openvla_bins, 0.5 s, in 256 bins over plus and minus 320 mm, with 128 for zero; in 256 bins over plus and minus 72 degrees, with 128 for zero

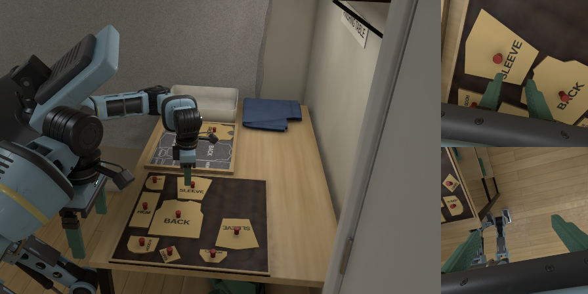R -244 153 742, -3 86 50, -7 50 -86, 110. L -106 99 1277, -3 86 51, 11 51 -85, 36. Base. Camera 809, 3 -86 -50

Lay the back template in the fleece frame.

128 128 128 128 128 128 255 120 153 96 129 103 113 83 128 128 128
